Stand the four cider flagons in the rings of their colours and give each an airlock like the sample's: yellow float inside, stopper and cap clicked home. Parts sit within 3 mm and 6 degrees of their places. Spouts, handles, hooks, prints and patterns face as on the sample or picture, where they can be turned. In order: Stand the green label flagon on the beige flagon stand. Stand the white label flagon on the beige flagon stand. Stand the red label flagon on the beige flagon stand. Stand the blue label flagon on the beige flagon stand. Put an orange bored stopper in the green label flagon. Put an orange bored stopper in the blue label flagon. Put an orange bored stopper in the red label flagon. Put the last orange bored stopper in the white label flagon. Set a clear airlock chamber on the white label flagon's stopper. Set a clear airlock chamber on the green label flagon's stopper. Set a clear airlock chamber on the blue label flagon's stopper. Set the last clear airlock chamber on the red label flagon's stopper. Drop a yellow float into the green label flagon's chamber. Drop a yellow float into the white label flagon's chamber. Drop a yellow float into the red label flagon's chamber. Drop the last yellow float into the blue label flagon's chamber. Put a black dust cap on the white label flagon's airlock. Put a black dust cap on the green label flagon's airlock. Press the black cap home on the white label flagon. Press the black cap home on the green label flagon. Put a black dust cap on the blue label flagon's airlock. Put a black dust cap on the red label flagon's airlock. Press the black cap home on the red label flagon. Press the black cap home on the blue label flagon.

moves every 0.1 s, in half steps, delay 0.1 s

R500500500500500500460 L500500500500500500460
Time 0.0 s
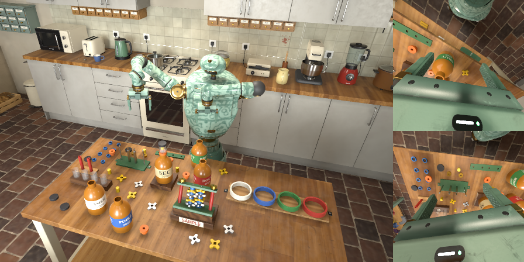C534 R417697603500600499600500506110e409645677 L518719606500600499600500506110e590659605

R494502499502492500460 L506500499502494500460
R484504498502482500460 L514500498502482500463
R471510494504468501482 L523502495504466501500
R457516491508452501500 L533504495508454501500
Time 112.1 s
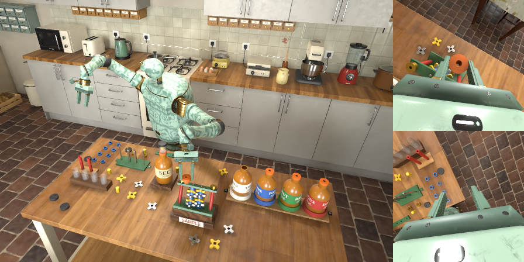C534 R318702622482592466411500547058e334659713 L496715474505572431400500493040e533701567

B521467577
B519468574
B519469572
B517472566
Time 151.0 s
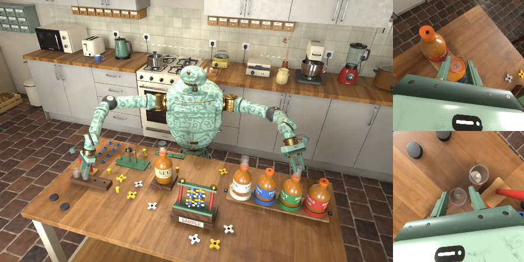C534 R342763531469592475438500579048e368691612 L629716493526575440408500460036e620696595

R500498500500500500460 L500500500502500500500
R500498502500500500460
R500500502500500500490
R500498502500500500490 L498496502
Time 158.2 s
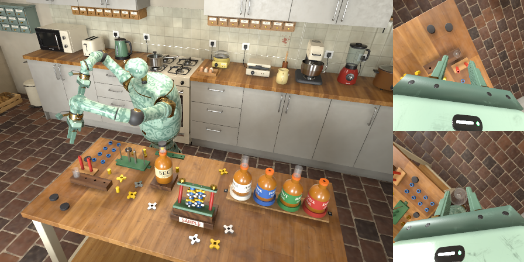C534 R301705661470592474437501577036e322660748 L334709537467592478444500583048e420684556

L501590504
L501592504500502500500
L502590502
L501584504
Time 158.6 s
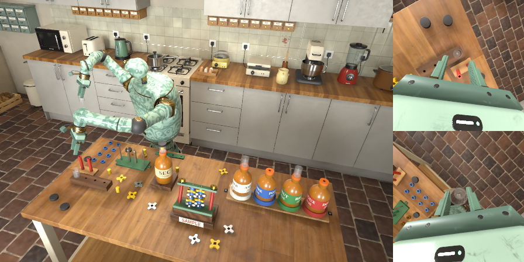C534 R301705661470592474437501577036e322660748 L334729537467592478444500583048e423695552

L501576504
L502558502
L502536502
L500516502
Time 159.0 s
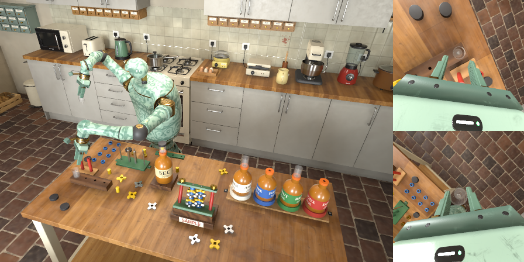C534 R301705661470592474437501577036e322660748 L334746538468592478445500583048e424704551

hold
hold
L502498500
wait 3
L489506494
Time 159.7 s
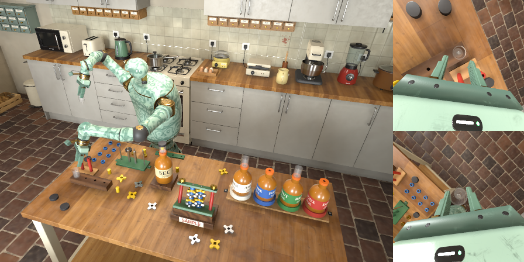C534 R301705661470592474437501577036e322660748 L334748538467592478445500583048e424706551

L478514487
L474524484502500500500
L476530486
L485532492500500500500
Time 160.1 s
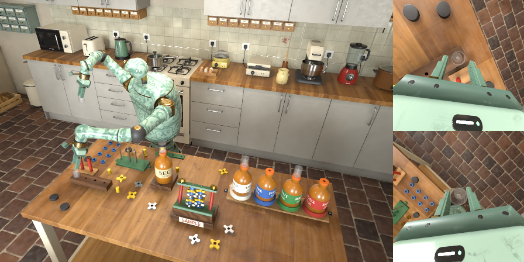C534 R301705661470592474437501577036e322660748 L330752535468592479445500583048e420707553

L495532495
L500528498
L502524502
L502512502
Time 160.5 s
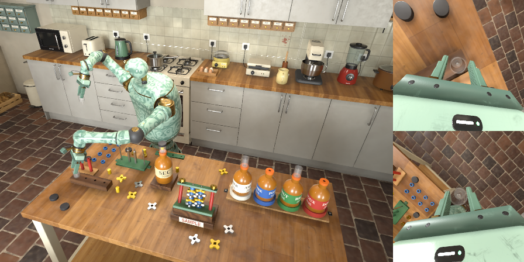C534 R301705661470592474437501577036e322660748 L328759534468592479445500583048e418711555

hold
hold
L500498500500500500460
L500498500500500500460
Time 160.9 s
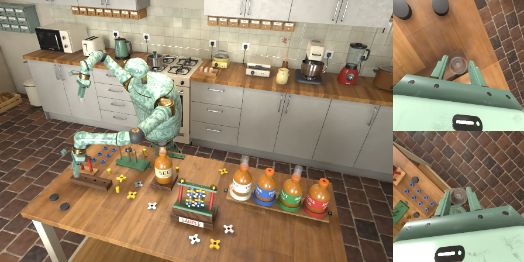C534 R301705661470592474437501577036e322660748 L328761534468592479445500583048e418712555

L500498502500500500460
L502498502500500500490
R500496498 L502496500500500500490
R498488490500494500500 L502484498500500500490
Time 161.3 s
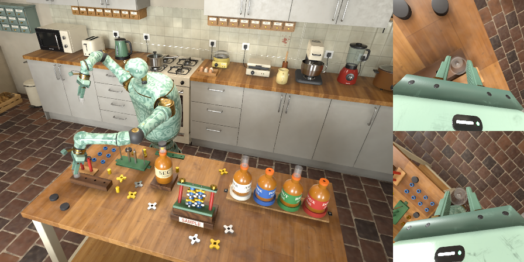C534 R301705661470592474437501577036e322660748 L328761534468592479445500583036e418712555

R495476477500488500500 L500470500
R492460460500482500500 L500460500
R490448446500476502500 L500456500
R489444440500474502500 L500444500
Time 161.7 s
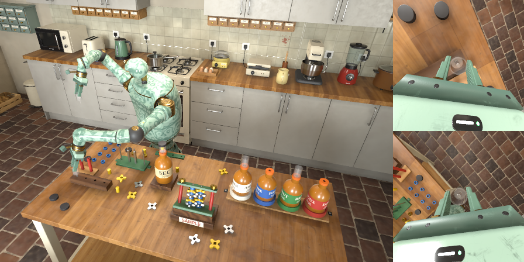C534 R300698654473592472429501570036e321658743 L328754534468592479445500583036e418709555

R488446444500474500500 L500430500
R490458458500480500500 L500412500
R494472473500486502500 L500398500
R498486488 L500390500
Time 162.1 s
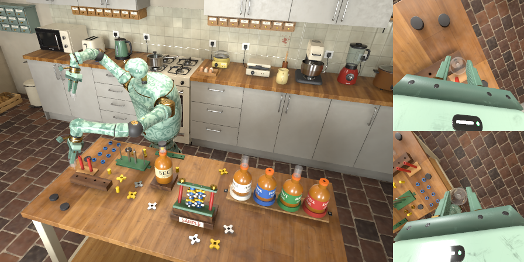C534 R297688643478592468418500557036e321653732 L328737534468592479445500583036e417700555

L500392500
L500396500
L500402500
L502426500
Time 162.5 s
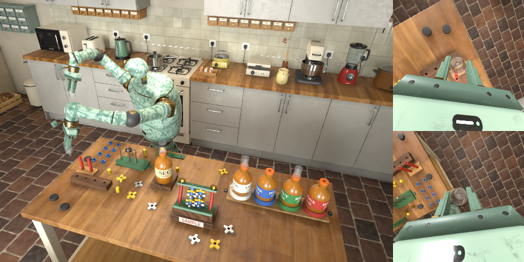C534 R297687642478592467417500555036e321653730 L328713534468592479445500583036e414687559

L502452500500500500500
L500476500
hold
hold
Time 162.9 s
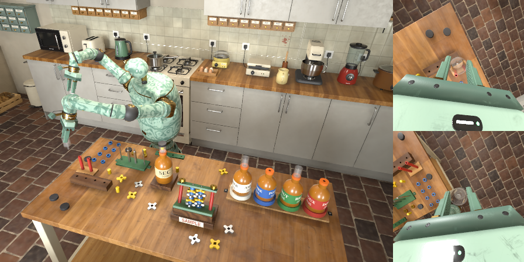C534 R297687642478592467417500555036e321653730 L328705534468592479445499583036e411680563

L502498500
hold
B498503502
B496508505
B493514509
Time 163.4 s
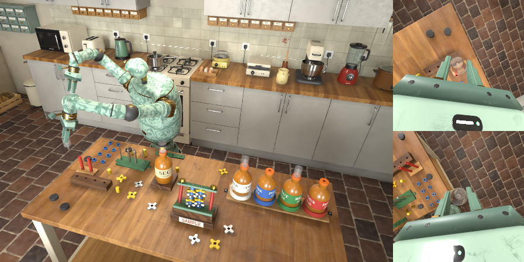C534 R298687642479592467416500555036e321653730 L329705533468592479445500583036e412680563

B489520514
B486525518
B484529520
B481533523
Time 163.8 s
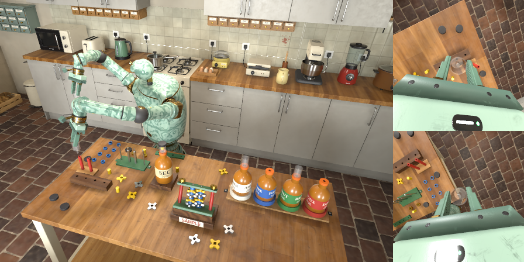C534 R310687631480592466414500551036e328653722 L347705524469592478441500581036e426680559

B479537526
B477541529
B475544531
B473546532
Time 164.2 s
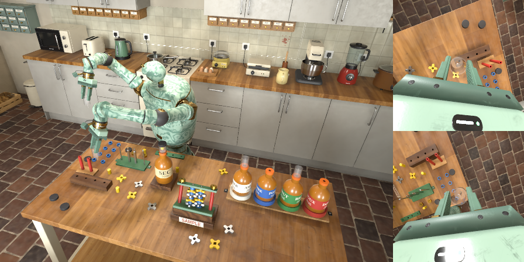C534 R334687614483592465410500543036e343653706 L379705510471592475434500575036e454680552

B472548533
B472548533
B472548534
B473548534
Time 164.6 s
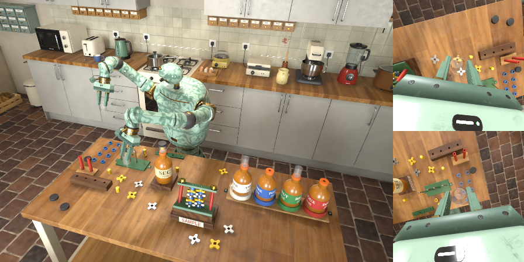C534 R365687596486592463406500534036e365653689 L421705497473592472427499568036e490680546

B473547533
B473546532
B475543530
B477541529
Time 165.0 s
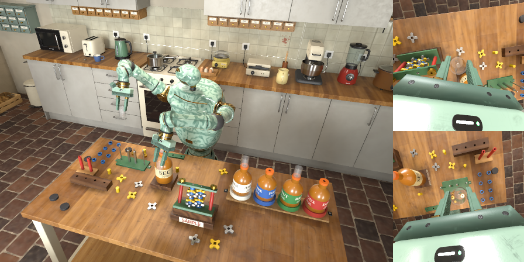C534 R394687582490592462403500526036e388653673 L458705489476592470421499561036e527680544

B480536526
B482533523
B484528519
B487523516
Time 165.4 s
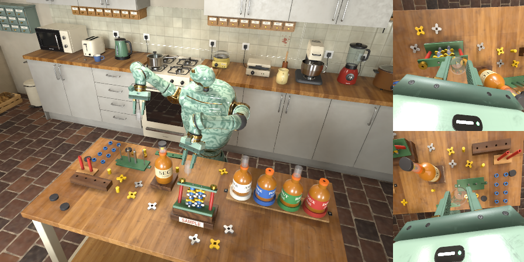C534 R423687572493592461401500517036e407653662 L495705485479592468416499554036e556680545

B490518513
B493513509
B497507504
B499503502
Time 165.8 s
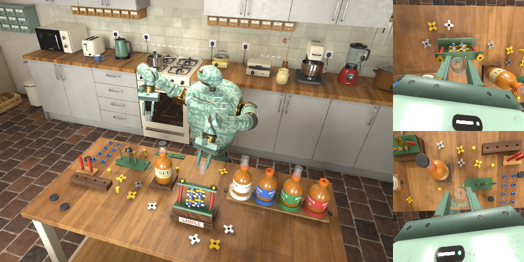C534 R435687568494592461401500513036e417653658 L510705484480592467414499551036e571680547

B500506504
B500514508
B499523513
B498530517
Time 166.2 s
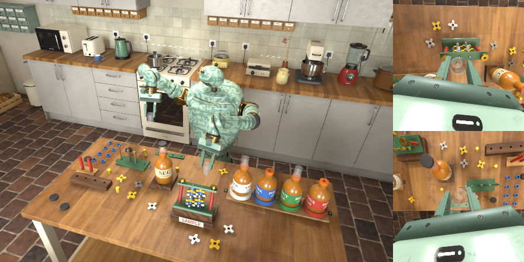C534 R439687565496592461401500512036e420653655 L516705482481592467413500550036e576680546

B498537521
B498543525
B498548528
B497553531
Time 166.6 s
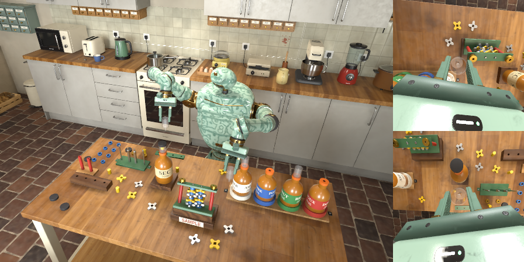C534 R463687552498592461400500505036e436653642 L546705475483592466410500543036e598680543

B497556533
B497559534
B496562535
B496563536
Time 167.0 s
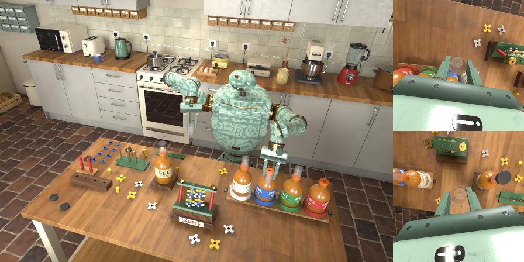C534 R500687536502592461400500494036e463653623 L590705467487592464406500534036e634680541

B496562537
B496560536
B497559534
B497555532
